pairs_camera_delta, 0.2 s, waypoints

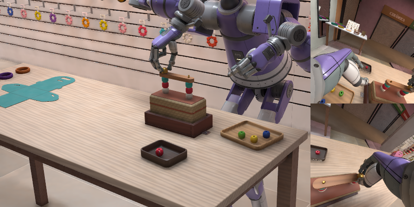R 34 -124 1772, 6 93 36, -97 13 -18, 16, tips 15 32 124, 24 62 125, 7 64 126, -10 41 59. L 246 -103 1631, -75 48 46, 30 -36 88, 22, tips 15 -21 124, 15 -73 125, 6 -43 74, -10 -40 66. Base. Camera 736, -5 -93 -36

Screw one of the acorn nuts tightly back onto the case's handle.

R: position x=+1 y=+1 z=+1 rotation rx=+0.1 ry=+0.0 rz=-0.1 grip=+3 thumb thumb_x=+0 thumb_y=-2 thumb_z=+0 index index_x=+0 index_y=+2 index_z=+0 middle middle_x=+0 middle_y=+1 middle_z=+0 ring ring_x=+0 ring_y=+0 ring_z=+0 | L: position x=+0 y=+0 z=+0 thumb thumb_x=+0 thumb_y=+0 thumb_z=+0 index index_x=+0 index_y=+1 index_z=+0 middle middle_x=+0 middle_y=+0 middle_z=+0 ring ring_x=+0 ring_y=+0 ring_z=+0 | base forward=+0 left=+0 turn_left=+0.0
